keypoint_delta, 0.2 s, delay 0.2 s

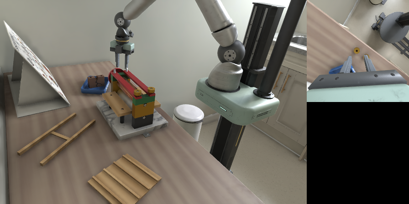R -128 427 1083, 0 100 -1, 95 0 -31, 38. Base. Camera 506, 4 50 86, 100 -8 0

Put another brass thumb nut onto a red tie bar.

R498533505500499501501499504 B500500500
